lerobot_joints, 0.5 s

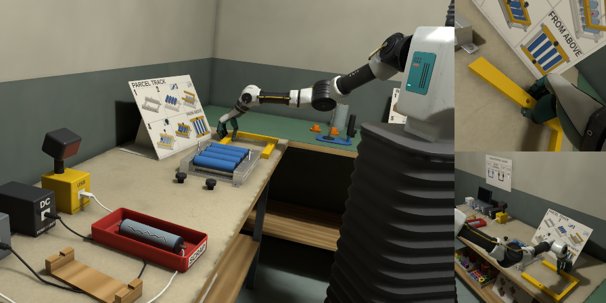R joints 20 50 54 45 -55 -3, 413 -683 18, -14 0 -99, 90 -42 -12, 24, tips 17 26 125, 21 65 125, 4 65 124, -12 64 121, -27 62 108. Torso joints 421. Base. Camera 829 902 479, -24 -92 -30, -97 22 10
{"j1.pos": 19.7, "j2.pos": 50.3, "j3.pos": 53.7, "j4.pos": 44.8, "j5.pos": -54.7, "j6.pos": -2.6, "grip.pos": 25, "thumb_x.pos": 16.7, "thumb_y.pos": 25.8, "thumb_z.pos": 124.6, "index_x.pos": 20.6, "index_y.pos": 65.2, "index_z.pos": 124.6, "middle_x.pos": 3.7, "middle_y.pos": 64.8, "middle_z.pos": 124.4, "ring_x.pos": -12.4, "ring_y.pos": 63.8, "ring_z.pos": 121.1, "little_x.pos": -27.2, "little_y.pos": 62.3, "little_z.pos": 108.5, "t1.pos": 421.4, "forward.pos": 0.0, "left.pos": 0.0, "turn_left.pos": 0.0}

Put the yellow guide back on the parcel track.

{"j1.pos": 18.9, "j2.pos": 54.0, "j3.pos": 60.2, "j4.pos": 45.9, "j5.pos": -61.8, "j6.pos": 0.4, "grip.pos": 10, "thumb_x.pos": 18.3, "thumb_y.pos": 61.2, "thumb_z.pos": 110.0, "index_x.pos": 20.1, "index_y.pos": 47.6, "index_z.pos": 118.9, "middle_x.pos": 4.7, "middle_y.pos": 56.7, "middle_z.pos": 122.3, "ring_x.pos": -12.4, "ring_y.pos": 61.5, "ring_z.pos": 121.0, "little_x.pos": -27.2, "little_y.pos": 62.3, "little_z.pos": 108.5, "t1.pos": 421.6, "forward.pos": -0.1, "left.pos": 0.1, "turn_left.pos": 0.0}
